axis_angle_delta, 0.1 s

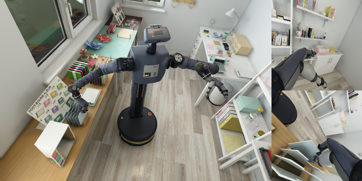R 178 -582 141, 35 -25 -90, 42 90 -9, 0, tips 15 40 124, 23 54 125, 7 54 125, -10 40 60, -21 39 55. L 493 330 551, 78 -23 -58, -41 -89 -20, 96, tips 15 12 123, 21 -106 124, 4 -106 125, -13 -107 122, -28 -104 102. Base. Camera 996 -380 1263, -65 20 -74, 21 97 8

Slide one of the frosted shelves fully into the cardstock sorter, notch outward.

right position: 0.0 0.0 2.1; thumb: 0.2 1.3 -0.5; index: -0.1 -0.5 -0.2; middle: -0.1 -0.5 -0.2; ring: 0.0 0.1 -0.3; little: 0.0 0.0 -0.2
left position: 0.0 0.0 0.0
